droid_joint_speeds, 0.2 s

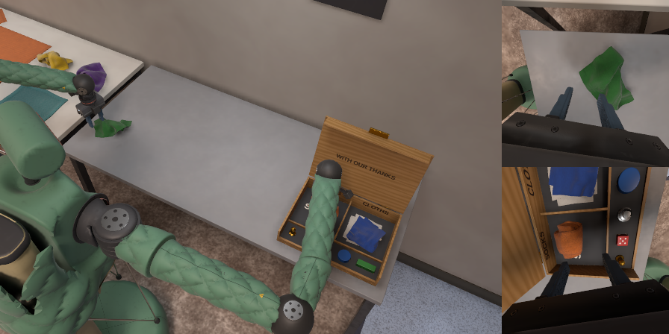R joints 90 96 -89 107 -92 81 -86, 587 -728 971, 16 -1 -99, -98 -12 -16, 61. L joints 112 65 -124 126 -91 73 -45, 604 323 897, 0 -1 -100, 97 -25 0, 46. Torso joints 624. Base. Camera -353 -814 2258, 58 23 -78, 42 -91 4

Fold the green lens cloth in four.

[-0.06, -0.10, 0.12, 0.31, -0.01, 0.17, 0.18, 0.47, -0.06, 0.02, -0.02, -0.01, -0.06, -0.03, -0.10, 0.58, 0.000, 0.000, 0.000, 0.00]
